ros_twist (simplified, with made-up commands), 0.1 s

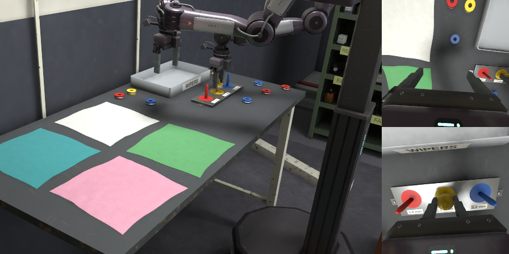R 456 -44 47, 0 0 -100, -1 -100 0, 39. L 522 267 184, 0 0 -100, 0 -100 0, 110. Base. Camera -303 1568 671, 43 -80 -43, -86 -51 8

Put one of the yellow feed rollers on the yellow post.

right_twist: {linear: {x: 0.002, y: -0.004, z: -0.027}, angular: {x: 0.00, y: 0.00, z: 0.00}}
right_gripper: {position: 0.030}
left_twist: {linear: {x: 0.000, y: 0.000, z: 0.000}, angular: {x: 0.00, y: 0.00, z: 0.00}}
left_gripper: {position: 0.110}
cmd_vel: {linear: {x: 0.000, y: 0.000}, angular: {z: 0.00}}
